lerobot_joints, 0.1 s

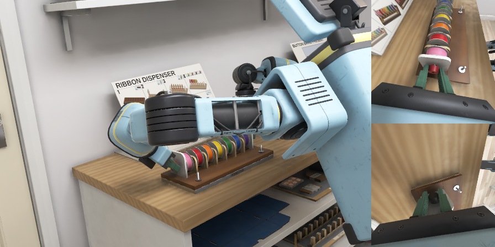R joints 120 -2 -83 72 -79 92 151, 477 103 58, -25 15 -96, -95 -25 20, 25. L joints 80 107 -63 114 143 -53 -96, 393 430 61, 31 -65 -70, -95 -24 -20, 25. Torso joints 308. Base. Camera -693 900 523, 87 -42 -28, -46 -89 -8
{"right_j1.pos": 120.3, "right_j2.pos": -1.8, "right_j3.pos": -82.6, "right_j4.pos": 71.8, "right_j5.pos": -79.0, "right_j6.pos": 91.6, "right_j7.pos": 150.5, "right_grip.pos": 23, "left_j1.pos": 80.0, "left_j2.pos": 107.5, "left_j3.pos": -63.4, "left_j4.pos": 113.7, "left_j5.pos": 143.2, "left_j6.pos": -52.8, "left_j7.pos": -95.9, "left_grip.pos": 22, "t1.pos": 308.1, "forward.pos": 0.0, "left.pos": 0.0, "turn_left.pos": 0.0}

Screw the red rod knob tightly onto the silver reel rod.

{"right_j1.pos": 119.7, "right_j2.pos": -5.2, "right_j3.pos": -82.0, "right_j4.pos": 62.8, "right_j5.pos": -74.6, "right_j6.pos": 96.5, "right_j7.pos": 147.4, "right_grip.pos": 13, "left_j1.pos": 90.8, "left_j2.pos": 113.6, "left_j3.pos": -79.3, "left_j4.pos": 121.8, "left_j5.pos": 150.2, "left_j6.pos": -34.8, "left_j7.pos": -121.7, "left_grip.pos": 12, "t1.pos": 308.1, "forward.pos": 0.1, "left.pos": -0.1, "turn_left.pos": 0.0}
